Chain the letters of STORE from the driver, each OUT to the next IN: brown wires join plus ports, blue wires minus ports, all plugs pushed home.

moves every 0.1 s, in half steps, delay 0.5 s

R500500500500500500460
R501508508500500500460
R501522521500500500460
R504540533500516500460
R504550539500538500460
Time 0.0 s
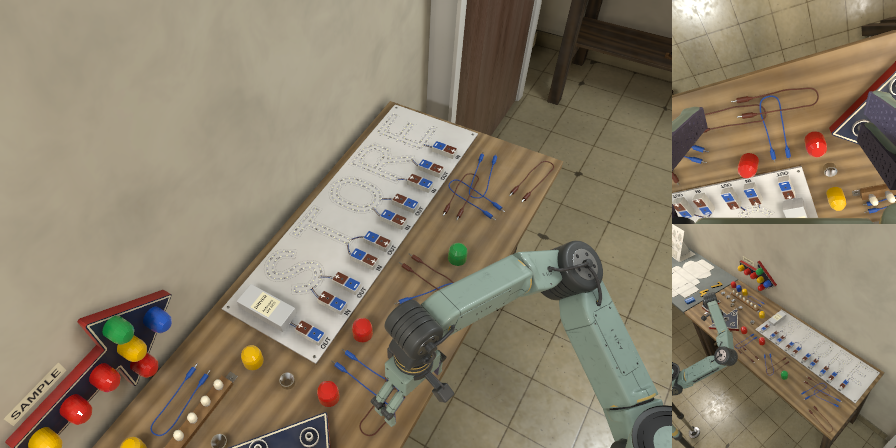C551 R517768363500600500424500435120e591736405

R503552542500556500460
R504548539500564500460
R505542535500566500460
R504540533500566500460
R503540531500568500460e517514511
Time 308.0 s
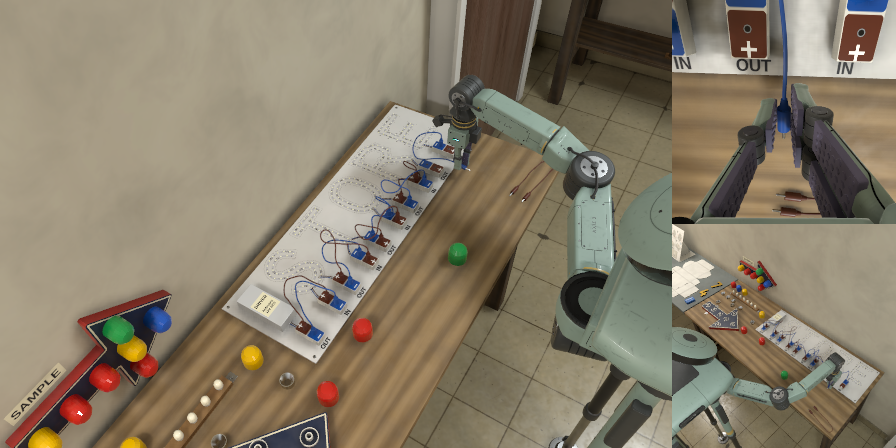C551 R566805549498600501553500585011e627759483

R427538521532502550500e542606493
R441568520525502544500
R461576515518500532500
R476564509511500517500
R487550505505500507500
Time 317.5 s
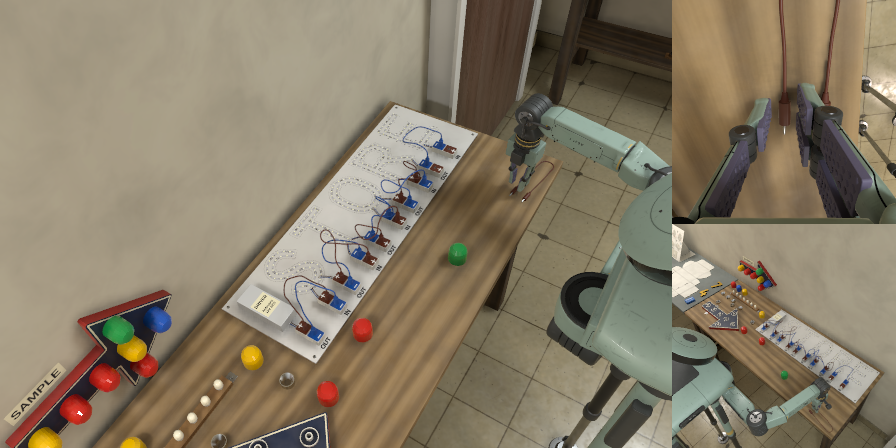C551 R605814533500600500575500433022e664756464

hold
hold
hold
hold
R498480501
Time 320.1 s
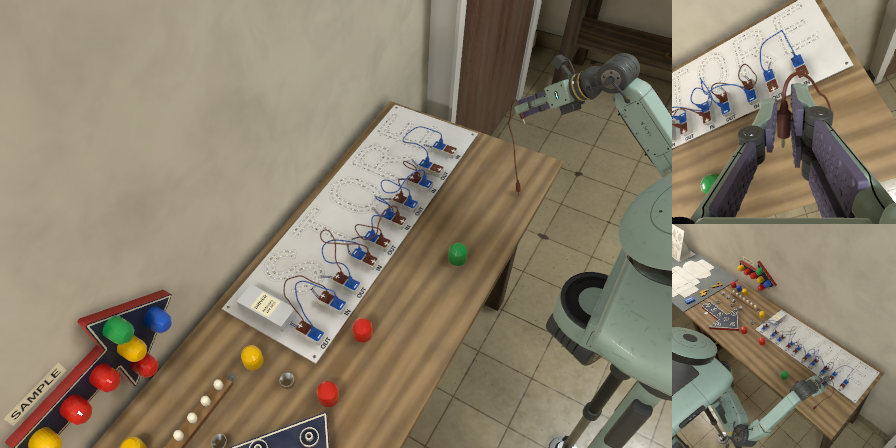C551 R600749536437566542572530562011e678764452

R482504498509496501500
hold
hold
R500502500
hold
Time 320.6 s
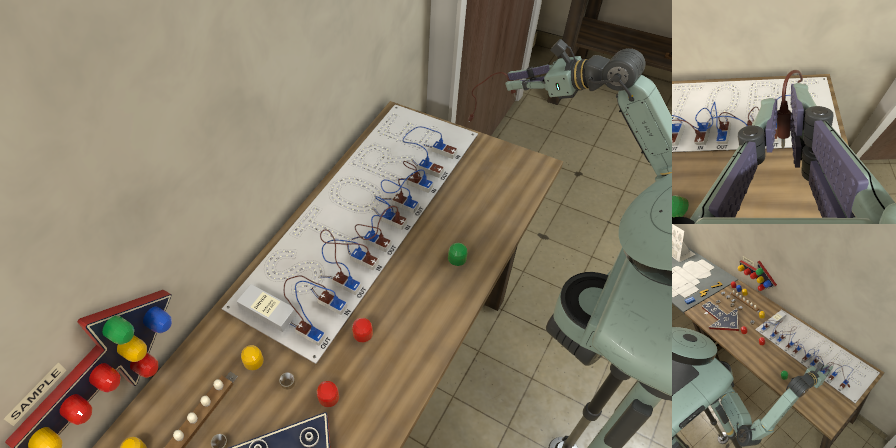C551 R591731537425545549556503583011e675768456

hold
hold
hold
hold
hold
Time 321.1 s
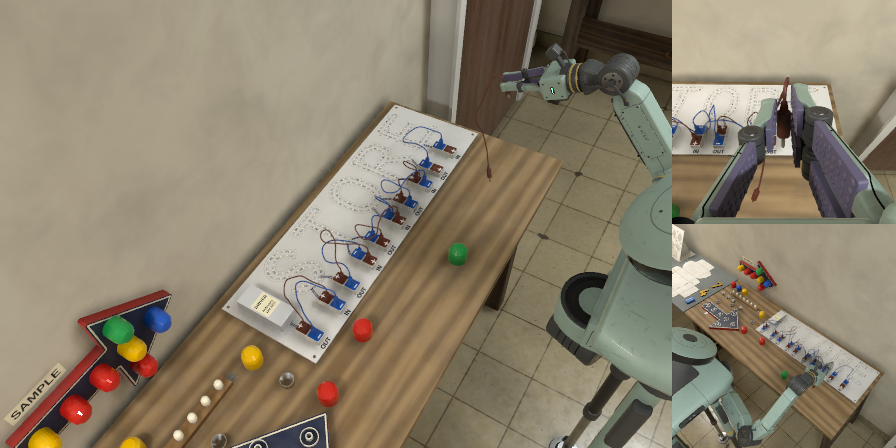C551 R589732536424543549555500584011e675770456

hold
hold
hold
hold
hold
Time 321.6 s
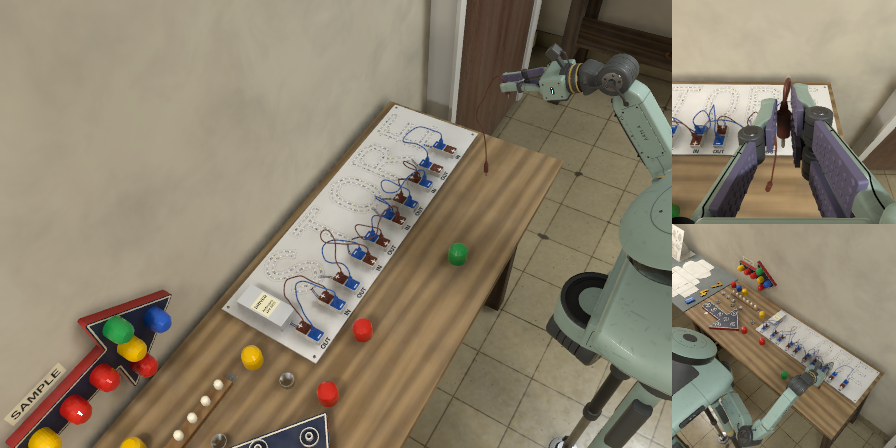C551 R588732536424543549555500584011e675770456

hold
hold
hold
hold
hold
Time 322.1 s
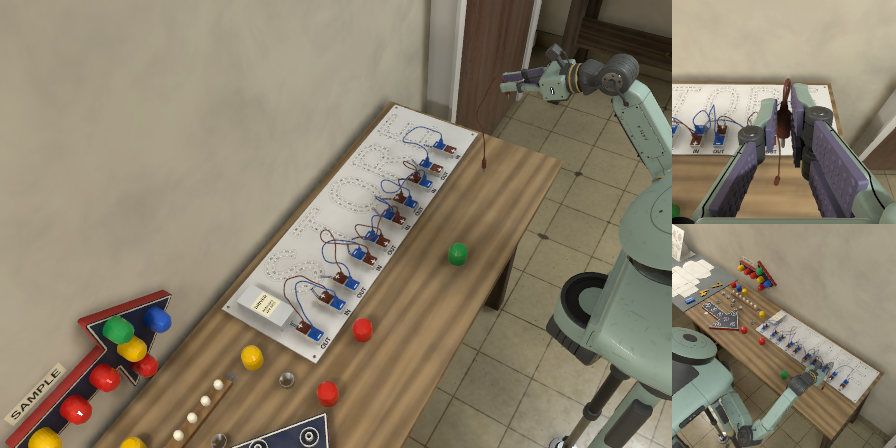C551 R588732536424543549555500584011e675770456

hold
hold
hold
hold
hold
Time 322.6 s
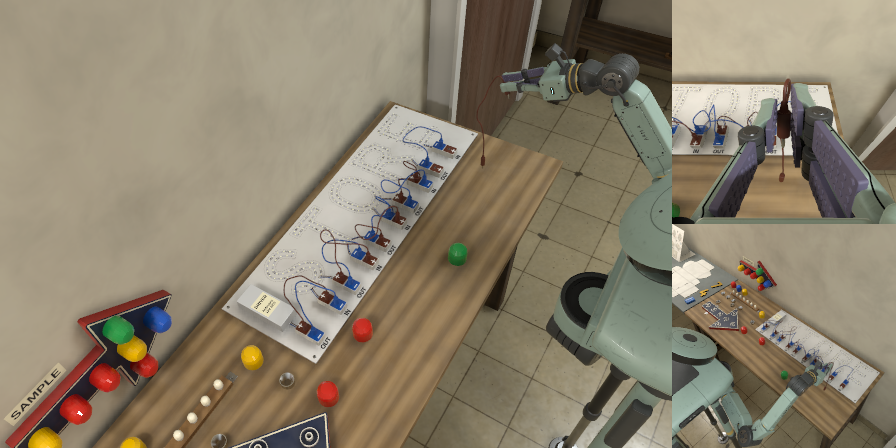C551 R588732536424543549555500584011e675770456

hold
hold
hold
hold
hold
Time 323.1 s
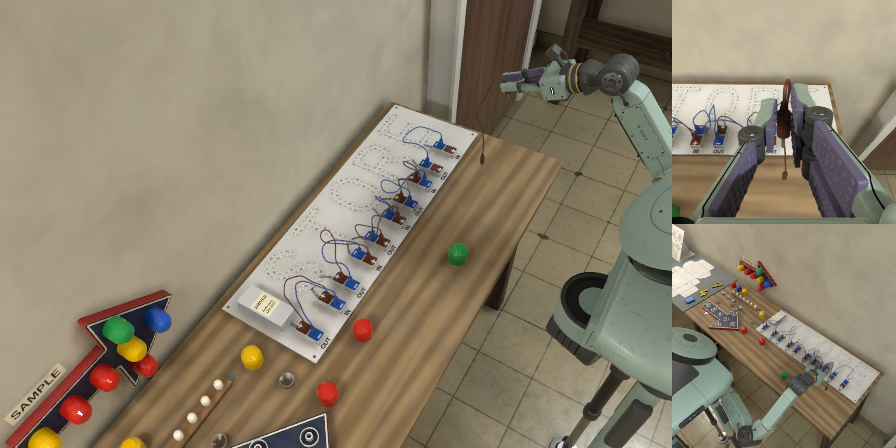C551 R588732536424543549555500584011e675770456

hold
hold
hold
R498520501
R498546501
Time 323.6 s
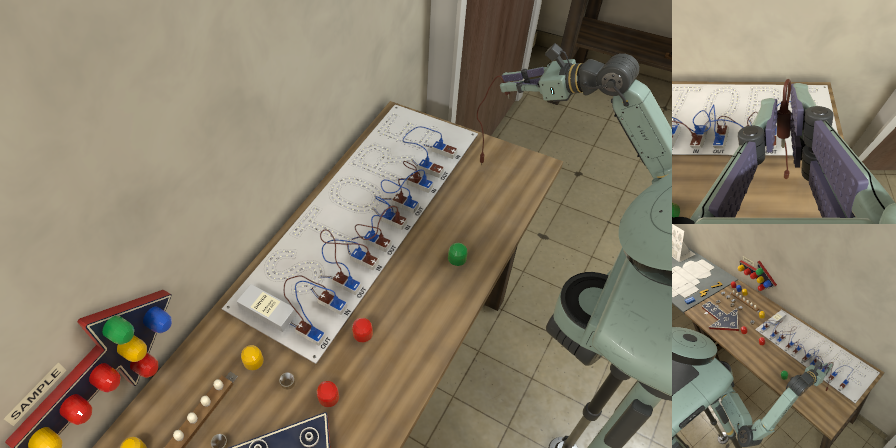C551 R588732536424543549555500584011e675770456

R493582505
R488606507
R477618513
R467616521
R456616530
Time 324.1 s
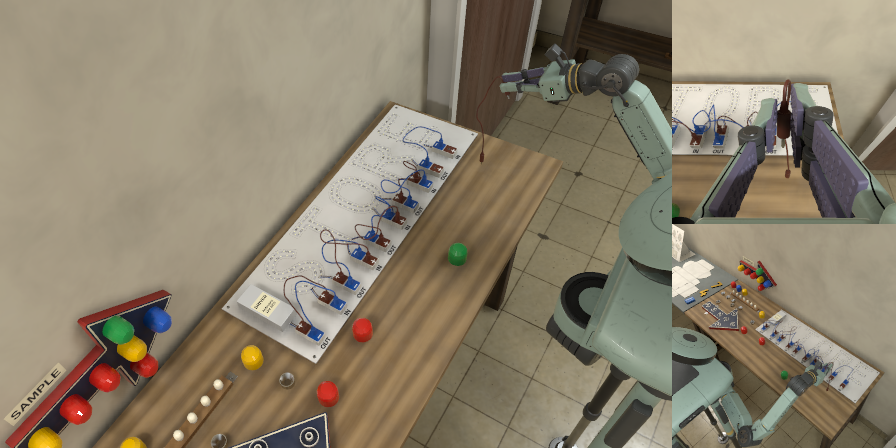C551 R588733536424543549555500584011e675771456

R445610536
R434604540
R426594543
R417584546
R413576546
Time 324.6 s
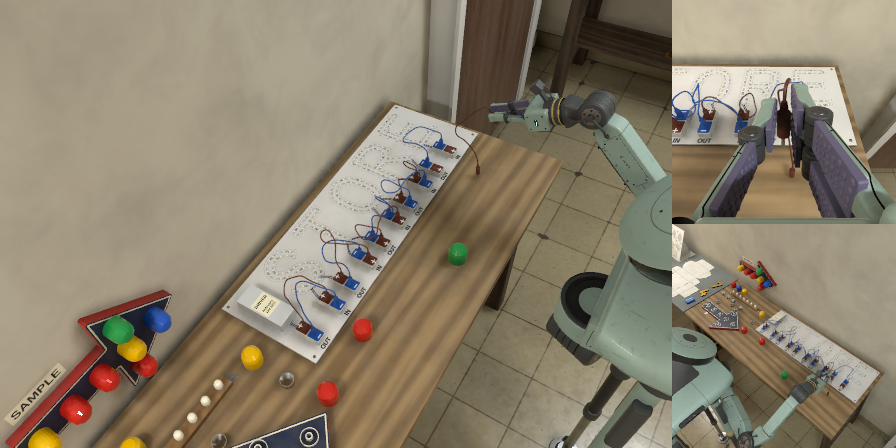C551 R584761539424543550555500584011e676789454

R415570530
R427564510
R449550496
R472532487
R489514489
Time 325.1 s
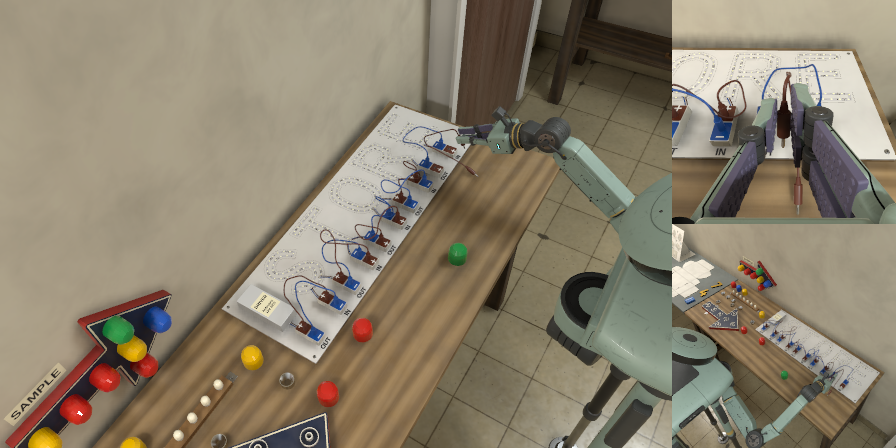C551 R568785549424543549554500584011e666802460

hold
hold
hold
hold
hold
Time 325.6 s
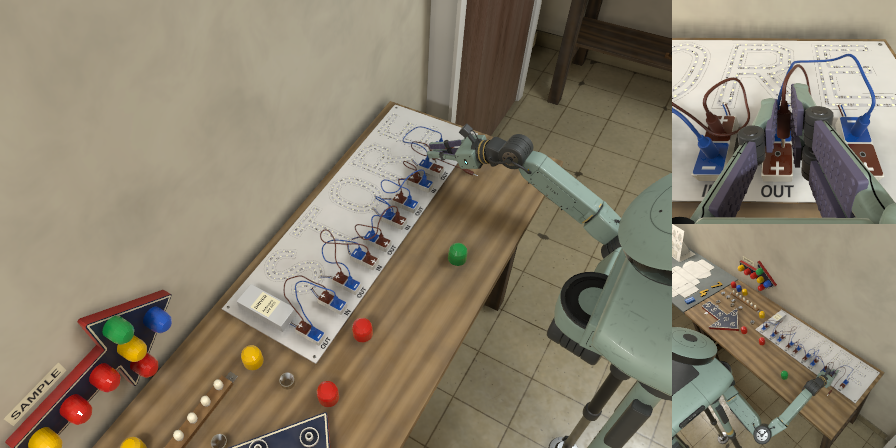C551 R549802553424543549554500584011e657808465

hold
hold
hold
hold
hold
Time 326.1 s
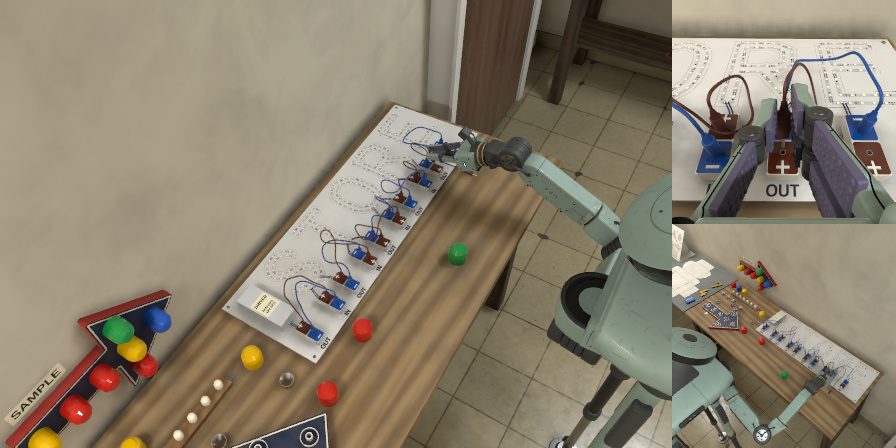C551 R549802552424543549555500584011e657808464

hold
hold
hold
R500508500
R500514500
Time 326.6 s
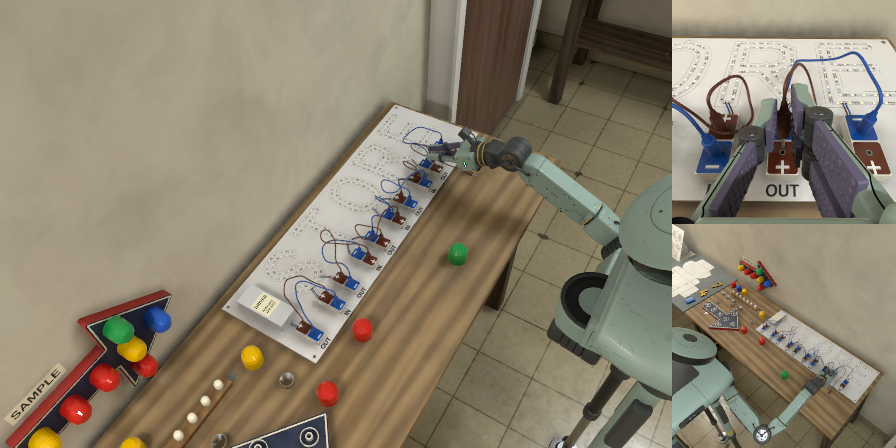C551 R549802552424543549555500584011e657808464

R500516500
R500512500
R502508499
R502504499
hold
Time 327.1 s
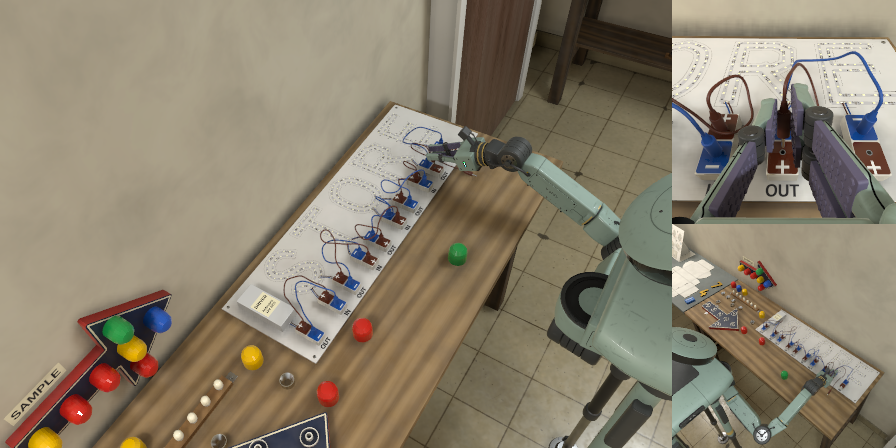C551 R549802552424543549555500584011e657808464

R502504499
hold
hold
hold
hold
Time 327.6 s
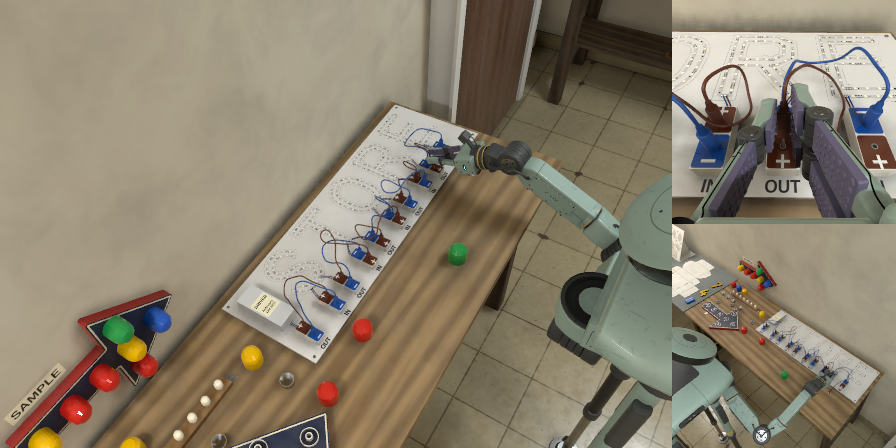C551 R549806552424543549555500584012e657810463

hold
hold
hold
hold
hold
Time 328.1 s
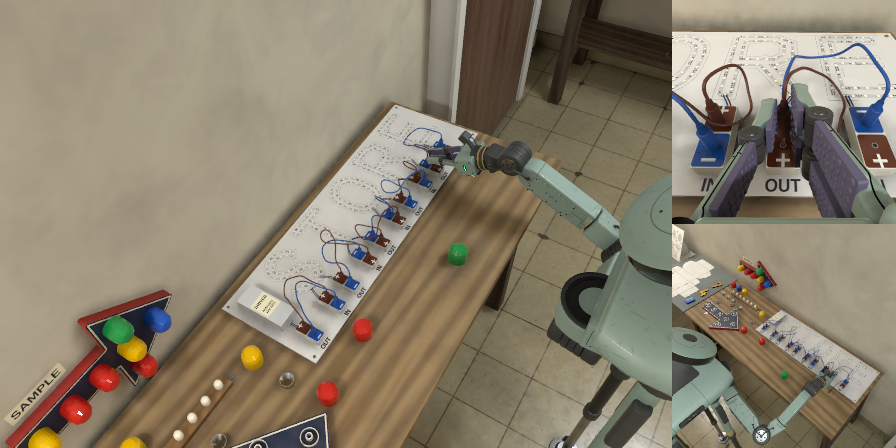C551 R549806552424542550555500584011e657810463

hold
hold
hold
hold
R503502497495500493500
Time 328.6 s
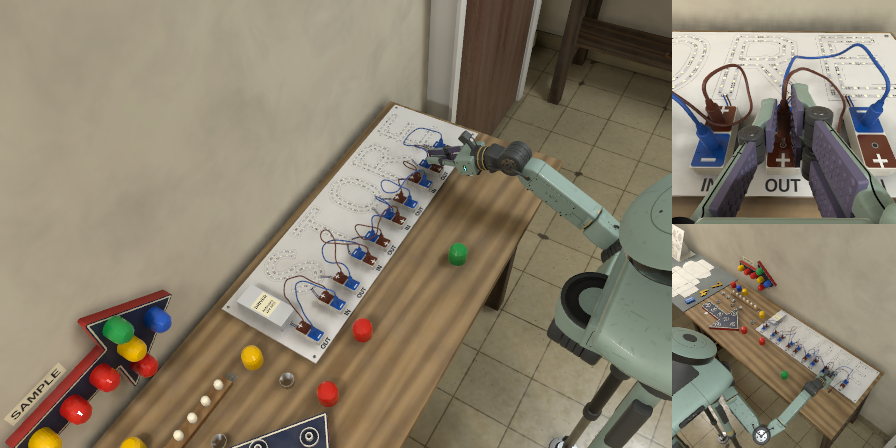C551 R549806552424542550555500584011e658811463

R507500495490500485500
R507502495481500473500
R505502496473500461500
R501504497466500449500
R498504501464502443500
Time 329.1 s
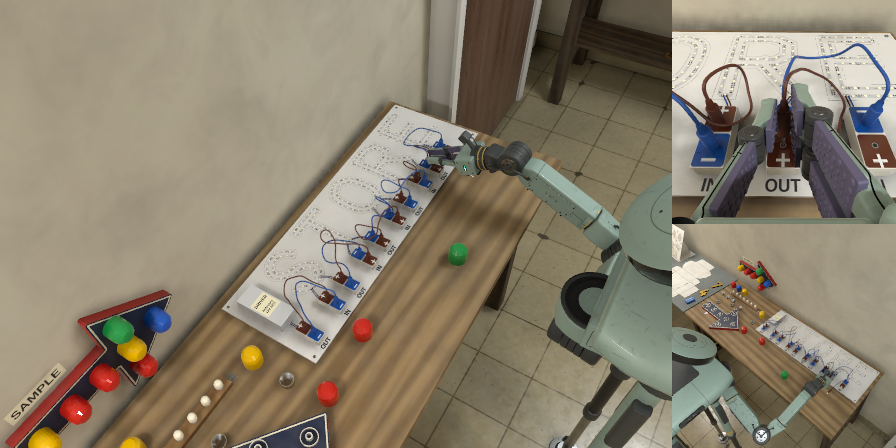C551 R549806552424542550555500584011e658811463

R494502502462508444500
R495500504464514450500
R495500504469514458500
R496498501481510471494
R500498500490506485494
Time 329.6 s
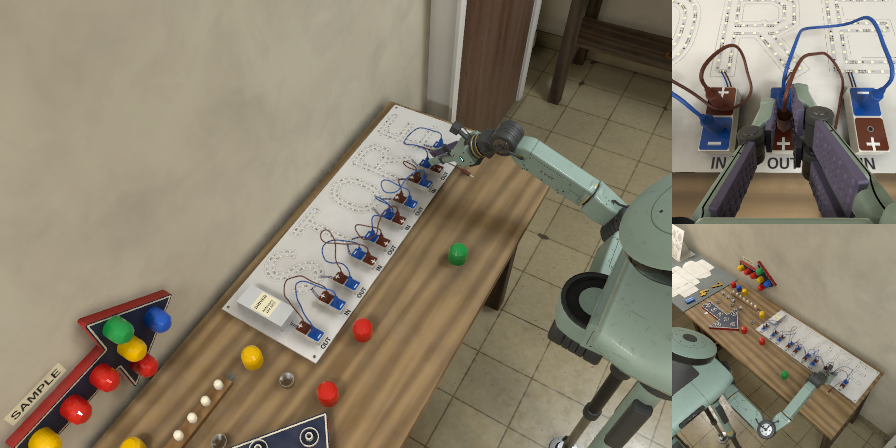C551 R550806551440570539555501584012e654791473

R500498500498502494494
hold
R502498499500500500500
hold
hold
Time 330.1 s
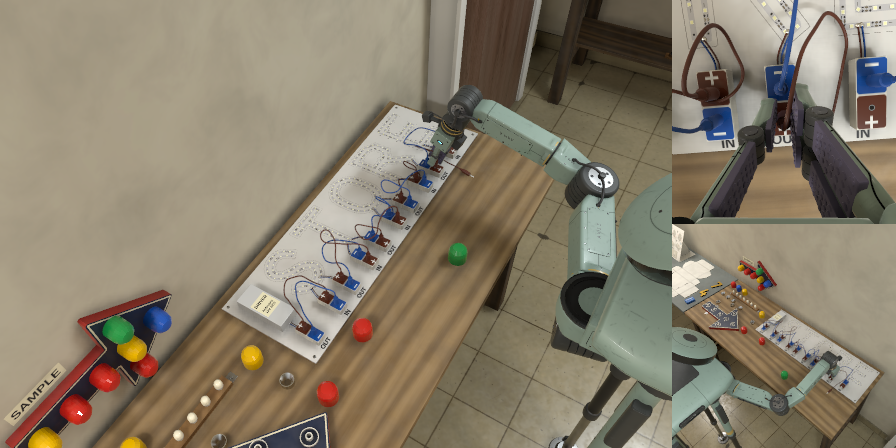C551 R549806552475595518562501579012e630768484

hold
R500502500
R500506500501500497500
R500512500
R500518500
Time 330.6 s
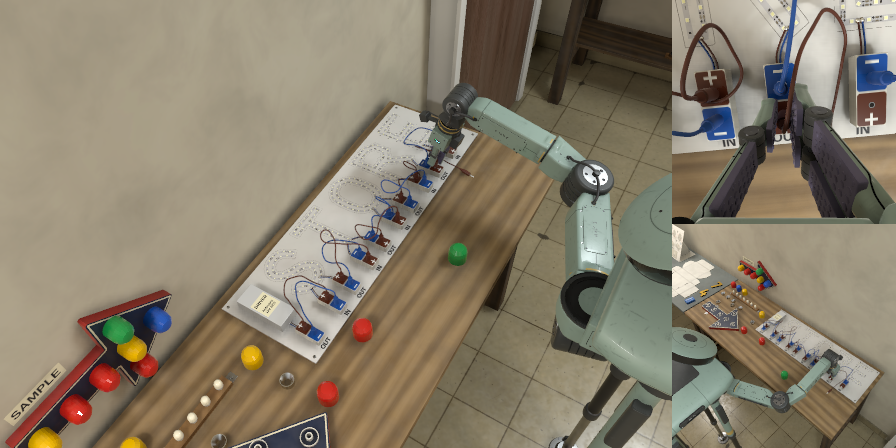C551 R549806552480597516563500578011e628768484

R500524500
R500530500
R500536500
R500536500
R502530499
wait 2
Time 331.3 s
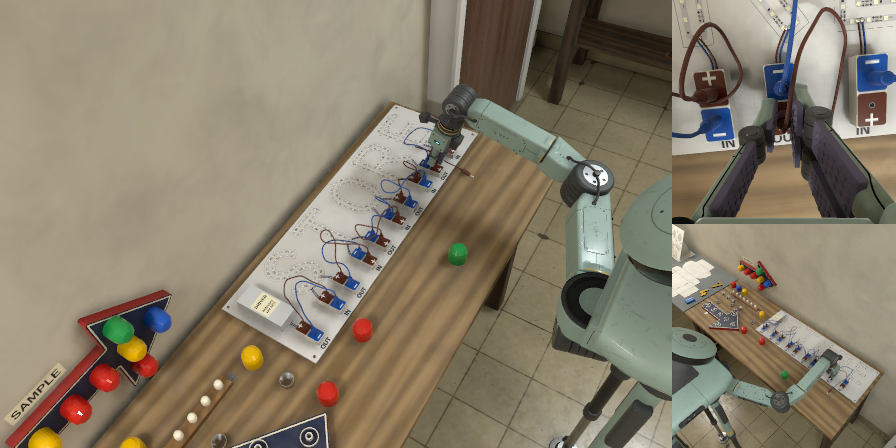C551 R549807552481597517563499578011e628768484

R502512499
R502500499
R502496499
hold
hold
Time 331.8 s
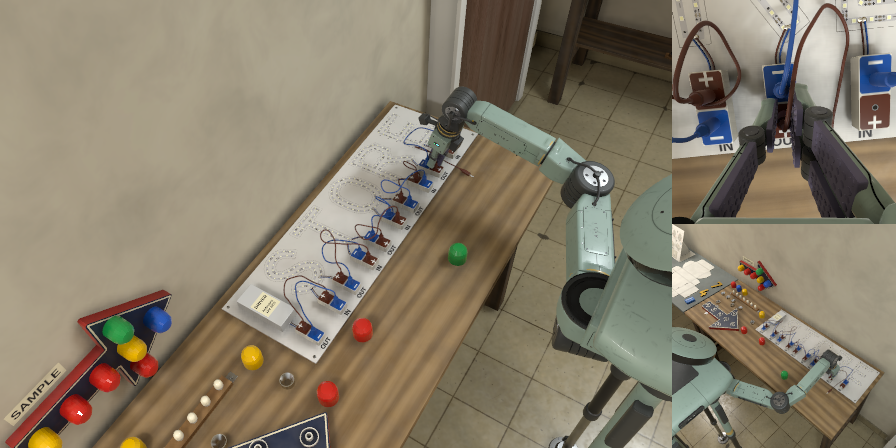C551 R549808552480596518563498578010e628769484

R501496497500500500510
R501496497500500500506
hold
hold
R504492499
R511472496
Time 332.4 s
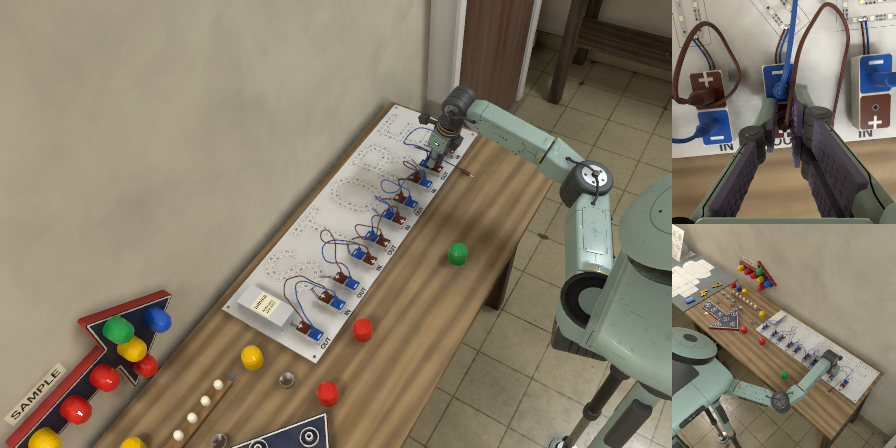C551 R549808552481597517563499578011e628768484

R528464496492500490505
R554468497477502474500
R566484499470502464500
R569506502470500464500
R559518503475500473500e452484503
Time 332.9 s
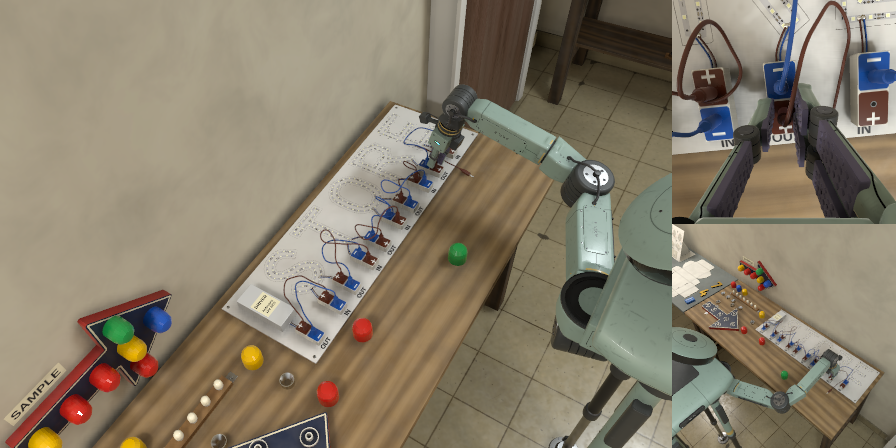C551 R549806551481597517563499578017e628768484

R547520506e485490501
R528512507
R513508501
hold
hold
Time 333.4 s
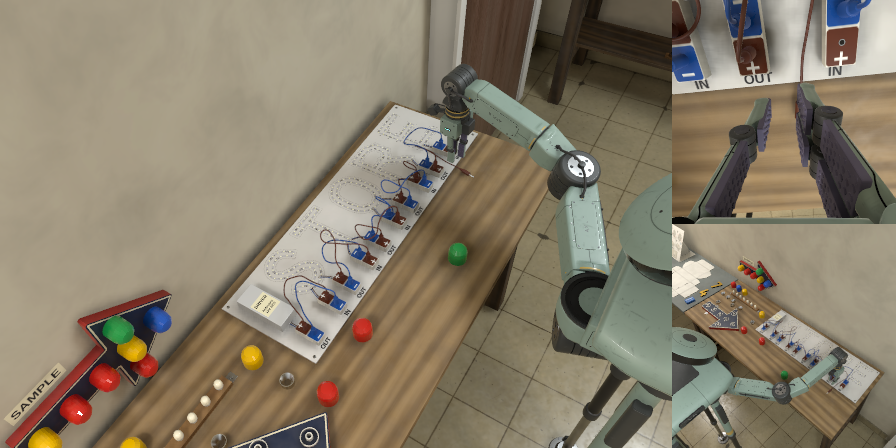C551 R564802551504600496564500577022e619760485

hold
R498518501499500498500
R498538501
R500550500499500498500
R502548499
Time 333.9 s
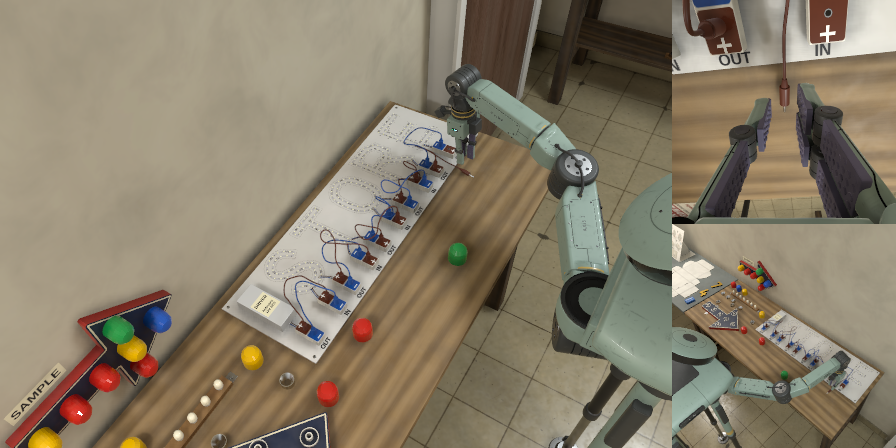C551 R569805552508599493564501577022e618759485

R500538500
R500524500
R500512500
hold
hold
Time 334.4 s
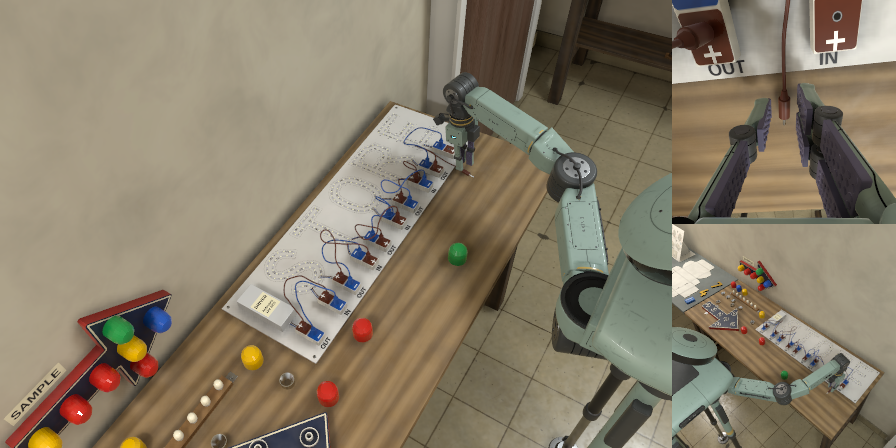C551 R569813552509599492564500577022e618762485

R500500500500500500488
hold
hold
hold
hold
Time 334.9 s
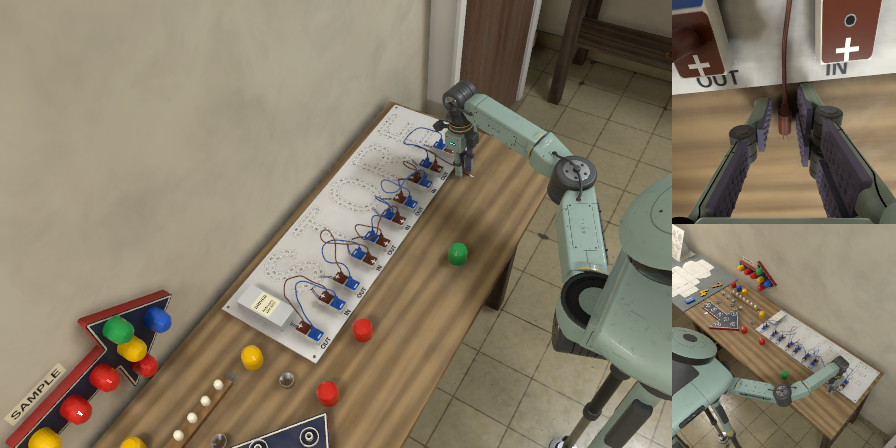C551 R569817552509599492564500577022e619765486

hold
R501480502
R501454502501500502500
R499424503509498512500
R497406508518496525500
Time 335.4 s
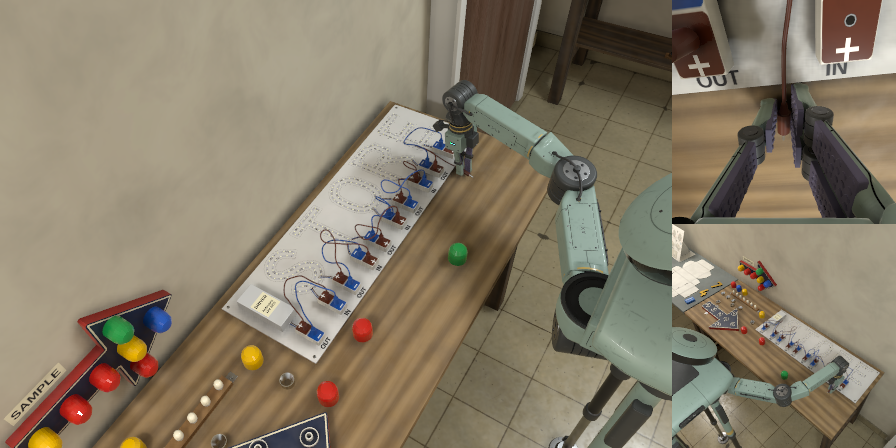C551 R569817552509599492564500577011e619765486

R494402513526496540500
R491406521531494548500
R487416535537492552500
R482436549539494554500
R476484560539494552500
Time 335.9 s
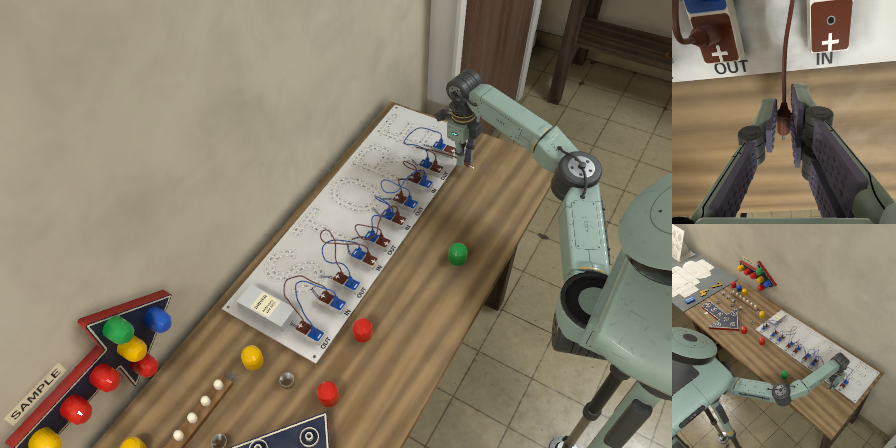C551 R569808552506600495563500577011e621761485

R472534562536494550500
R473568549531496542500
R477576530525498531500
R482566515515498518500
R490548508
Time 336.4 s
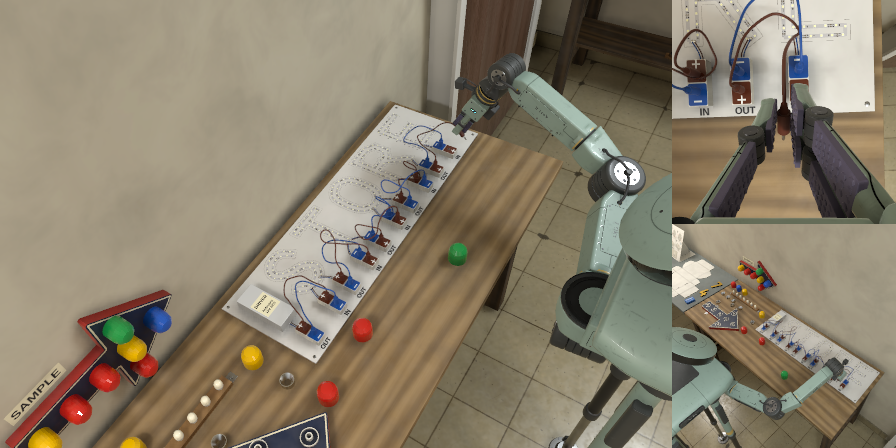C551 R566785560465591523558502581011e641760479

R495524504
R498510501
hold
hold
R501506497
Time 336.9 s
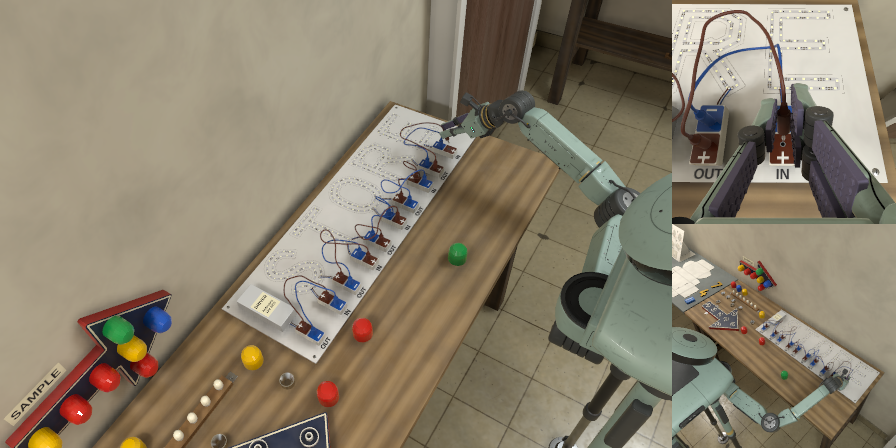C551 R560800571437566541555500584011e650784476

R503508497
R504508499
R502508499
R500510500
R500510500
R500508500
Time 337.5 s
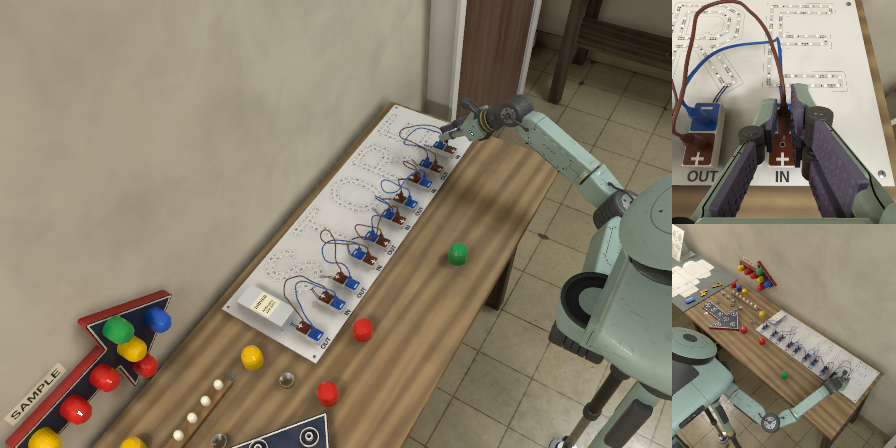C551 R559802571437566541555500584011e650786476

R501506497
hold
R502504499
hold
hold
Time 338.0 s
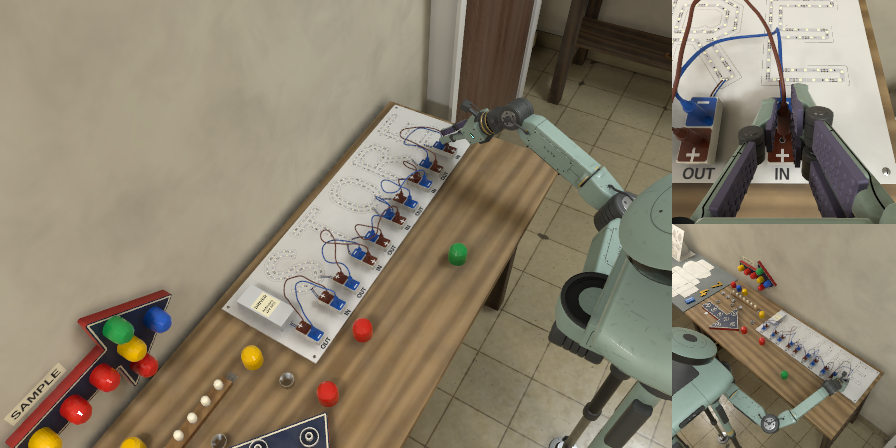C551 R560804570437566541555500584011e650787475

hold
R505502496497500497500
R509502495495500491500
R509502495490500485500
R507504495485500478500
R503504497481500471500
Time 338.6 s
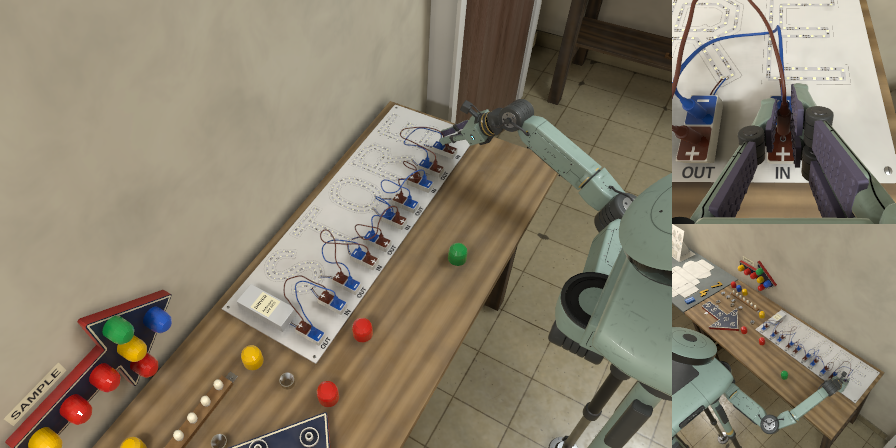C551 R560805570437566541555500584011e651788475

R500502500479502467500
R496502501478508470500
R496502501479514472500
R498502501485514476500
R498500501489512483500
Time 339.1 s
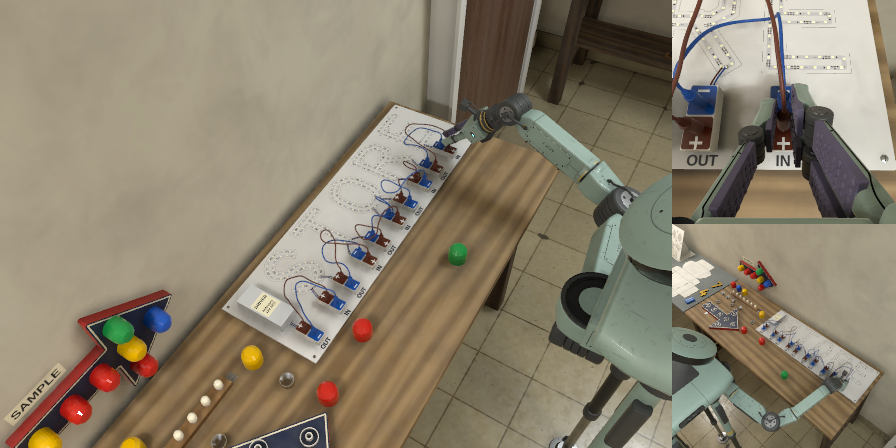C551 R561805569442572538555500584012e649782477

hold
hold
R500500500500500500500
R500500500500500500494
R500500500500500500494
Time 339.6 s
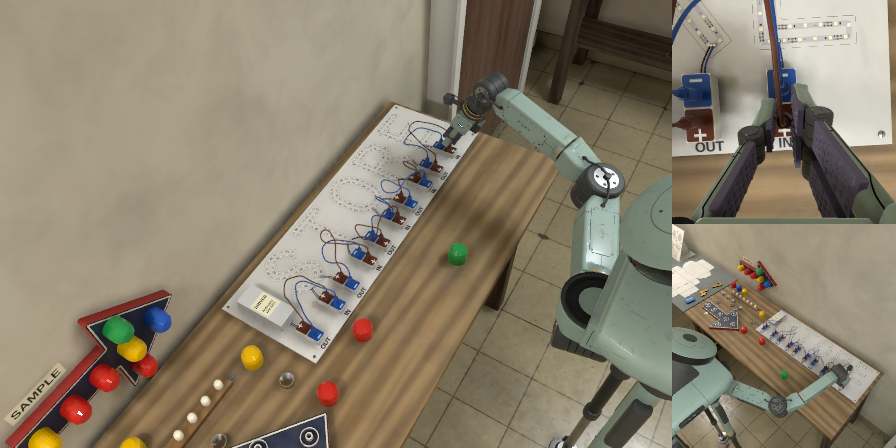C551 R561805569468592524561500579011e633768483

R500500500500500500494
hold
hold
hold
hold
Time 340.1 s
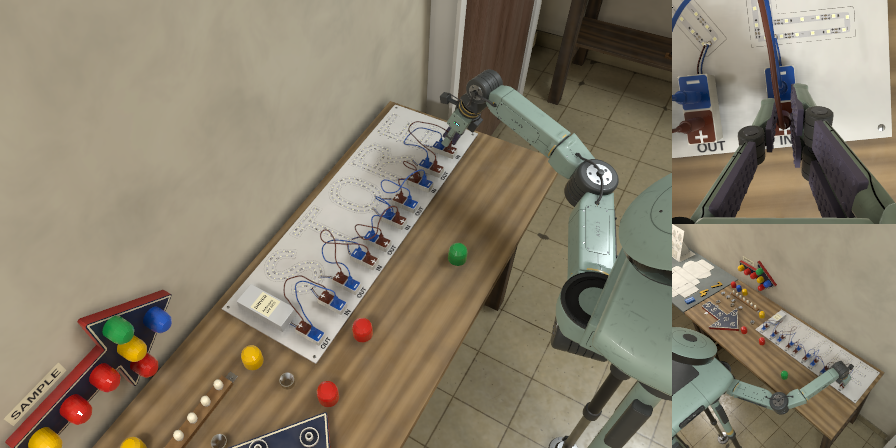C551 R561805569472593523563500578011e630767484

hold
R499502503495500493500
R495504504489500489500
R497504503492500490500
R498508501
R500512500
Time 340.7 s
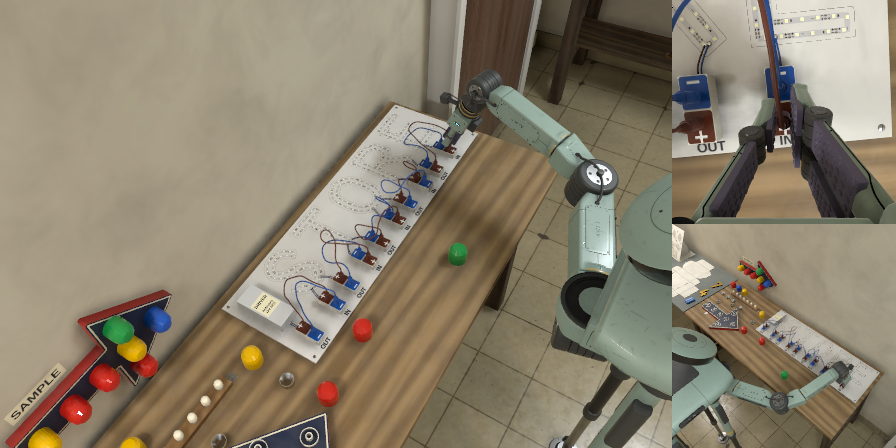C551 R561805569472593523563500578010e630767484

R500518500
R500524500
R500526500
R500532500
R500534500
